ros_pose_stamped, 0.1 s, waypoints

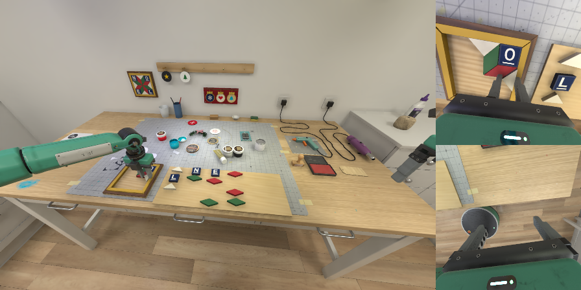R 408 -525 262, 0 0 -100, 0 -100 0, 110. L 585 355 33, -1 0 -100, -8 -100 0, 28. Base. Camera 141 2 563, 79 3 -61, 3 -100 0
right_pose: {position: {x: 0.4082, y: -0.5249, z: 0.2625}, orientation: {x: 1.000, y: 0.000, z: -0.002, w: 0.002}}
right_gripper: {position: 0.1100}
left_pose: {position: {x: 0.5847, y: 0.3551, z: 0.0331}, orientation: {x: 0.999, y: -0.040, z: -0.005, w: 0.001}}
left_gripper: {position: 0.0283}
base: {forward: 0.0000, left: 0.0000, turn_left: 0.000}

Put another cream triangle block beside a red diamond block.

right_pose: {position: {x: 0.4083, y: -0.5247, z: 0.2626}, orientation: {x: 1.000, y: 0.000, z: -0.001, w: 0.000}}
left_pose: {position: {x: 0.5841, y: 0.3551, z: 0.0331}, orientation: {x: 0.999, y: -0.036, z: -0.004, w: 0.001}}
left_gripper: {position: 0.0363}
base: {forward: -0.0001, left: 0.0001, turn_left: 0.000}
